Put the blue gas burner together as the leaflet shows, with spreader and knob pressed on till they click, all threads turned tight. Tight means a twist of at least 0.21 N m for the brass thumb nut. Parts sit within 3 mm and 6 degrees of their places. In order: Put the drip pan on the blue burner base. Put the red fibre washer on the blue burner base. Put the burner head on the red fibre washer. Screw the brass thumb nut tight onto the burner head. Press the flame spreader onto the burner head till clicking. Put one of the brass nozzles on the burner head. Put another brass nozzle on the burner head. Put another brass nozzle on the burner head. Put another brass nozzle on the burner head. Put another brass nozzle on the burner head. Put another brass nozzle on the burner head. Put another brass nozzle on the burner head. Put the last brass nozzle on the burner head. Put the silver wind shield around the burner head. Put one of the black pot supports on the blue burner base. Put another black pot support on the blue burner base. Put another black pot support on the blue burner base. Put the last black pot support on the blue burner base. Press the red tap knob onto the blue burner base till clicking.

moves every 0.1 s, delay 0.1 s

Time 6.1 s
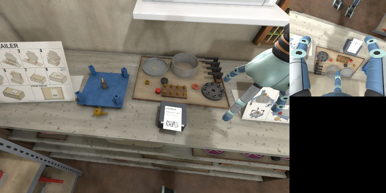C554 R568578301500600500406500535142t500418647i571541647m429541647e552505218

hold
R500498500
R500492500e500492500
R500483500e500483500
R500477501e500478500
R500474501500500500500e500479500
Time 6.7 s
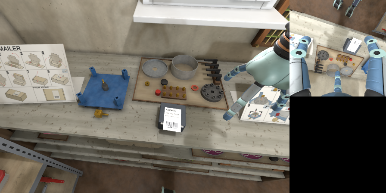C554 R568577302500600500406500535142t500418647i571541647m429541647e552506218

R500474501e500479499
R500478500e500479500
R501480500500500500500e500478500
R501479501e500477500
R500480501e500477500
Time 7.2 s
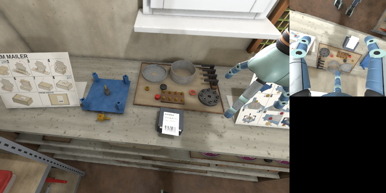C554 R569575302500600501406500535142t500418647i571541647m429541647e552506218

R500484500e500477500
R500490499e500478501
R499498499
hold
hold
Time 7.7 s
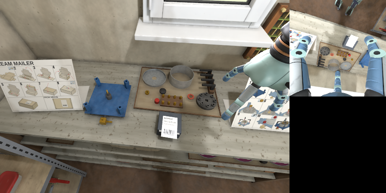C554 R568580302500600500406500535142t500418647i571541647m429541647e552505218

R500496497500500500500
R501498500
hold
Rt500494497i505503497m495503497
Rt500485491i513508492m487508492
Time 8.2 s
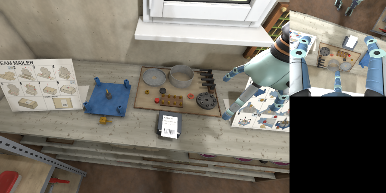C554 R569579302500600500406500535142t500417646i571541646m429541646e552505219

Rt500478485i521512486m480512486
Rt500479483i520512484m480512484
Ri514508488m486508488
hold
hold
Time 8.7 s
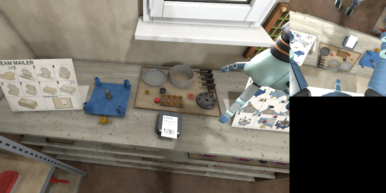C554 R569579302500600500406500535142t500392628i595555629m406555630e552505219

hold
R495501503t500508507i493496505m507496505
R490504507500501500500t500513511i489493508m511493508
R484514511500502500500i489494508m511493509
R478525515500504500500t500510508i490494508m510494508
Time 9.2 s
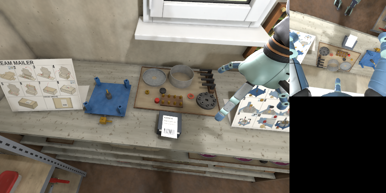C554 R566580305500600500407500536142t500401635i588551634m413550635e553505220

R471536519500505500500t500504503i496498503m505497504
R467543522501507500500t500500499i498499502
R466547523501508501500t500507503i488493506m512493506
R466548522500508501500t500499500i498499501m502499501
R467550522500508501500t500508504i488493506m512493506
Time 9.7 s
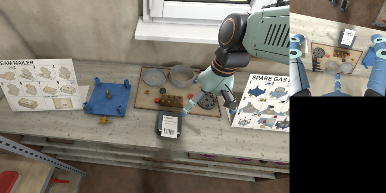C554 R550602316500600499412501547142t500409640i577545642m423544642e553507234

R469552521501508500500t500517507i477486508m523487508
R474554517501508500500t500499500i503502499m496503498
R479556513501508501500t500493497i510506495
R485557510501508501500
R491553506501507501500
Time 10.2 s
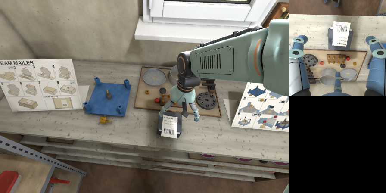C554 R535634326500600499420501561142t500409641i577545642m423545642e547517261

R495546503501505500500
R498537502501503500500
R499525500
R500516500
R501507500
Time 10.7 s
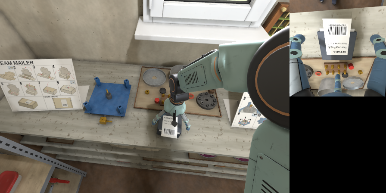C554 R533652327500600500424500565142t500408640i579546641m421546641e545524272

R501502500500501500500
hold
hold
hold
R500505499
R500510499
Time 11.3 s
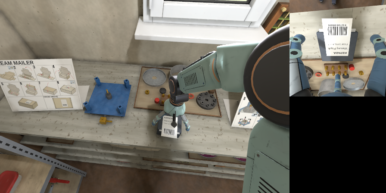C554 R533653327500600500424500565142t500408641i579546641m421546641e545524273

R500516499
R500520500t500503502i498498502m502498501
R500519500t500508504i492495504m509494505
R500516500t500506504i497498503m504497503
R500511500i497499502
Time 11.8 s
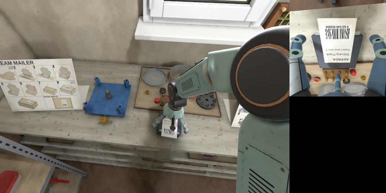C554 R533662326500600500424500565142t500413643i576543643m425543643e544530279

R500507500t500509504i487493506m513493505
Rt500499500i499499501m500501500
Rt500512504i483490506m517491506
Rt500502500i495497500m504497500
Rt500510500i490494500m510494500
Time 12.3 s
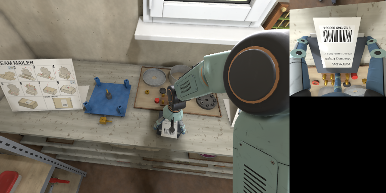C554 R533665327500600500424500565139t500420647i566538648m435538648e544531280

R500500500t500495499i504502499m505497498
Rt500495499m507496498
Rm508495499
Rt500512503i488492503m507496502
Rt500530505i465479503m527485500
Rt500545503i446469496m546473492
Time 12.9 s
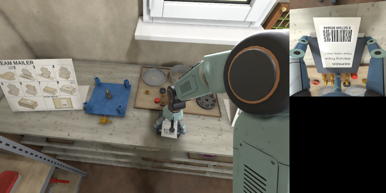C554 R533665327500600500424500565130t500421647i565538648m445532647e544531280

Rt500546501i443466492m553469486
hold
Rt500543501m552469485
Ri445464492
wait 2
R499499500
R499497500
R499495500
R499493501m553470485
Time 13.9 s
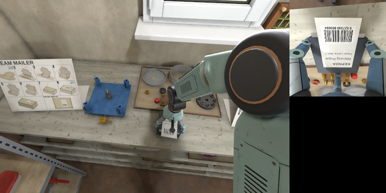C554 R533664326500600500424500565124t500425647i562539648m446531647e544530279

R499491501
R499489501
R500487501t500544501i445464492m550471487
hold
hold
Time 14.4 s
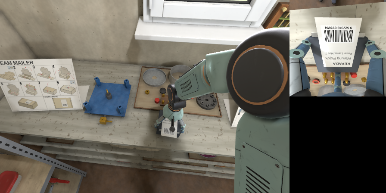C554 R533663326500600500424500565124t500426647i561540648m446532648e544529278

R500487499
hold
hold
R504494498
R509493497
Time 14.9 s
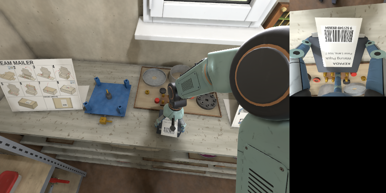C554 R533661326500600500424500565124t500426647i561540647m446532648e544528277

R517492494
R524493492
R531493489
R537492488
R541492487
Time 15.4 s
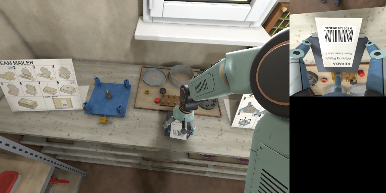C554 R546661322500600500424500565124t500426647i561540648m446532648e550527275

R543492487
R543492487
R543492487
R543493487
R543493488
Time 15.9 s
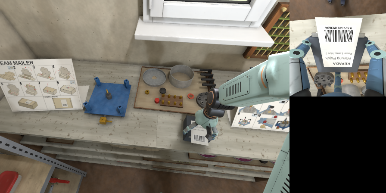C554 R569660315500600500424500565124t500426647i561541648m446531648e561524271

R544493489
R544492489
R543493490
R543493490
R542493491
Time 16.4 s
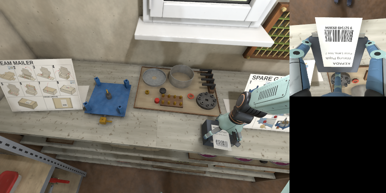C554 R593660310500600500424500565124t500426647i561541648m447532648e572524268

R541493492
R538494493
R536494495
R533494495
R530494495
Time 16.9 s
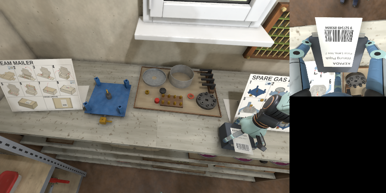C554 R614660306499600500424500565124t500426647i561541648m447531648e583527266

R527493495
R525493495
R522494496
R519496497
R516497497
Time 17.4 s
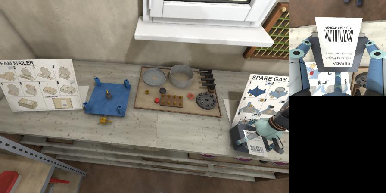C554 R629661303500600500424500565124t500426647i561541648m447531648e591531265

R513498498
R508499499
R504501499501500500500
R501500499
R500498499
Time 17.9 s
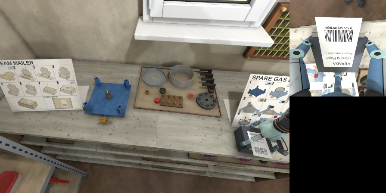C554 R634664303500600500424500565124t500426647i561541648m447531648e595533265

hold
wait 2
R499495500
R499497500
R500498500
R500499500
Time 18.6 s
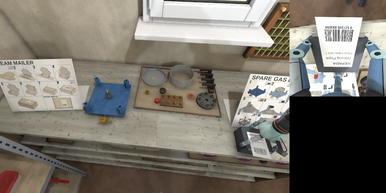C554 R634664303500600501424499565123t500426647i561540647m447531648e595534266

R500494500500500500500
hold
hold
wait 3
R500493500
hold
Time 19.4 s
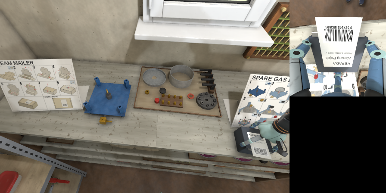C554 R634664303500600501424499565123t500426647i561540647m447531648e595534266

hold
hold
R499494499t500541502i447466494m547472488
R499500499t500520503i474483503m524486499
Rt500499500i501500500m500501500
Rt500498500i502501500m498501500
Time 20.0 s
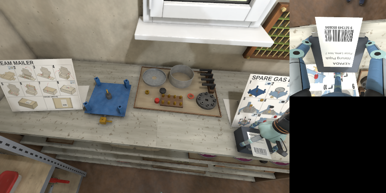C554 R634664303500600501424500565125t500425647i561541647m446531648e595534266

Rt500496500i504501500m497502500
Rt500491498i511504497m484509499
Rt500488495i516505493m479512495
Rt500490496i512503495m484509496
Rt500497499i503499499
hold
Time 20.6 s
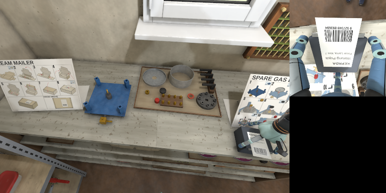C554 R634664303500600501424499565142t500412643i577546642m427543645e595534266

Ri498497502m500500499
Rt500502500
Rt500501500
hold
hold
R500495501
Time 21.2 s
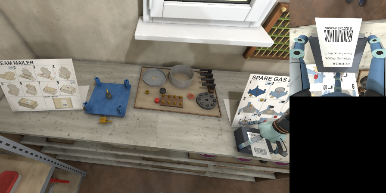C554 R634664303500600501424499565142t500413644i576543644m425544644e595534266

R500488501
R496479503
R488472505t500502501i498499501m499500500
R472475511t500512503i488493503m509495503
R455484519
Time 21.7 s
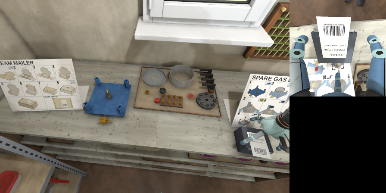C554 R630655305500600501424500565142t500414644i575543644m425544644e591529263

R444492525t500510501i492495501m508495502
R440497528499499501500t500504500i496498500m506496501
R441499529i498499500m505497500
R443500531m503498500
R444500534t500502500
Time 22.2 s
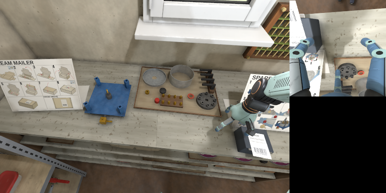C554 R596651321500600500424500565130t500426646i563536647m438536647e573525268

R444502536500499501500t500503501i493496501m506496501
R446502538t500511502i483490502m517490502
R447503540t500501500i501501500m499500500
R449504542501499501500t500498499
R450506542
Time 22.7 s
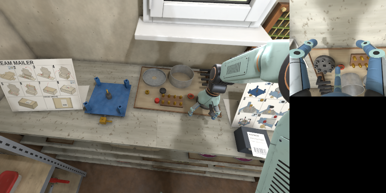C554 R570652340500600499423501564114t500432648i556532648m445532648e563529277

R452508542500499500500i504502499
R455510541
R463513535
R472516527
R483516517
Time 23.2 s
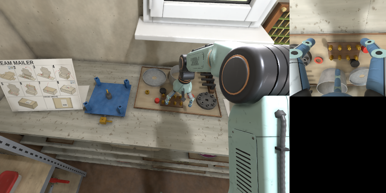C554 R545658362501600499422501563127t500428646i562536647m438535647e550546293

R492515508
R498510503
hold
R500501500
hold
hold
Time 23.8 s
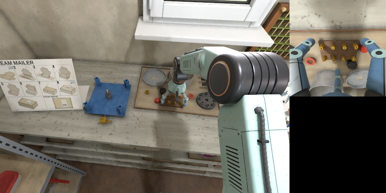C554 R543663365500600499422501563127t500428646i562536647m438535647e549550296

hold
R499504500
R498509500500499501500
R498515500501499501500
R499519500501499500500
R500519500
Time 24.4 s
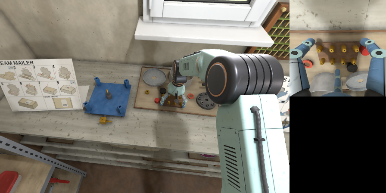C554 R542668365499600500422499562127t500428646i562536647m438535647e549552297

R500515500
R500510500
R500506500
R500503500
hold
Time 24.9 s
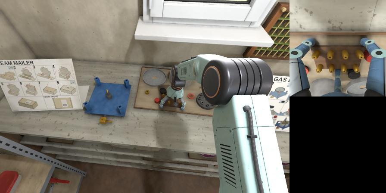C554 R542674365500600500421500562127t500428646i562536647m438535647e548556299

R500500500t500508500i496498500m505498500
Rt500514500i490495500m510495500
Ri490495500m510494500
Rt500504500i499500500m501500500
Rt500499501i496497501m506496501
Rt500508501i485491501m518489501
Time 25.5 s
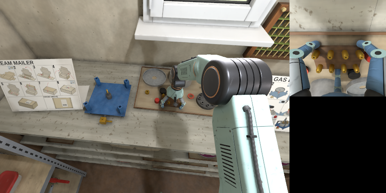C554 R542674365500600500421500562109t500440647i555532647m444532647e548556299

Rt500518500i472483498m530482498
Rt500519500i474486498m530482498
Rt500522497i475490495m537479493
R500500498t500518497i483501497m532480495
R499500495t500511498i492510499m524483498
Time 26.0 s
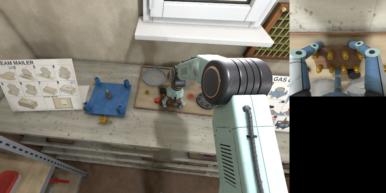C554 R542674365500600500422500562090t500448647i540516647m445532647e548556299

R499500491t500504499i499515500m519485499
R498500486t500498500i503514500m516486500
R497499479t499493501i506511500m515488501
R497499474i505502500m516491501
R497499474t500492500i509503500m512495501
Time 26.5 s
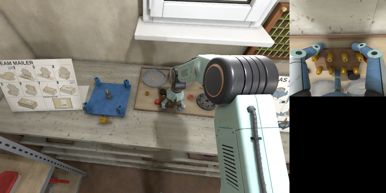C554 R542674358500600500421499561099t500448647i544528647m439533645e548551296

R497499475i509502499m515494501
R497499483i507503499m517493501
Rt500499500i502501500m520491502
Ri499500500m522490501
R500500499m525488501
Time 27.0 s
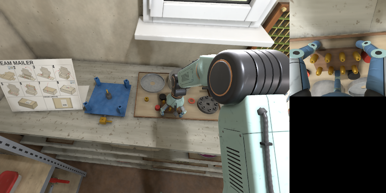C554 R541674351500600500421499562110t500442647i552530646m438535645e548548294

Rm526488501
Rm527487500
Rm527487500
Rm528486500
Ri499500500m529486499
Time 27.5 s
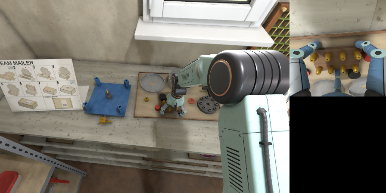C554 R541674352500600501421499562107t500442647i551529646m442533645e548548294

Rm530485499
Ri497500501m531485498
Rm531485498
Rm532484497
Ri495501500m532484497
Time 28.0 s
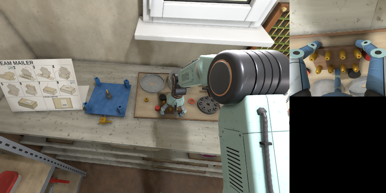C554 R541674352500600501421499562105t500442647i553528647m445531646e548548294

Rt500503500i494500500m509496501
Ri495500500m503499501
R499500496i494500500m501500501
Ri495499500m502500501
Rt500501500i495499500m502500501
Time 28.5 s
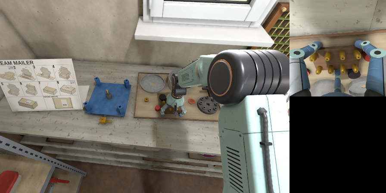C554 R541674352500600501421499562104t500444647i550528647m441533646e548548294

Rt500496500i495498500m501500500
Rt500501500i494498500m507496501
Rt500516499i476488497m527485501
Rt500534494i458477487m548473493
Rt500542487i448472474m561465481
Rt500492501i505511501m514492500
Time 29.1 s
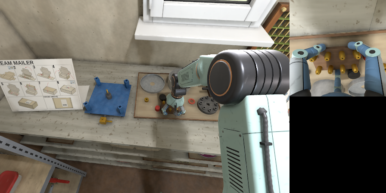C554 R541674351500600500421499562075t500460646i529503641m443534647e548548294

Rt500487501i518526505m517490499
Rt500484501i523530505m520488499
Rt500489500i518526501m522486498
R499500497t500499500i509516499m523486498
R499500494t500503500i502511499m524485498
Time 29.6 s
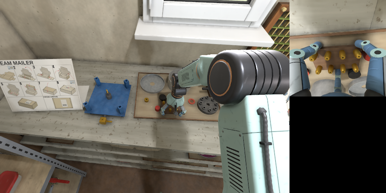C554 R541674352499600500421499561104t500445647i554529646m445532646e548548294

R499499490i497506500m526484498
R498499486i493503500m528483497
R497499483t500501500i491501501m530482497
R497499480i489499500m533481496
R497499477i487499500m535480495
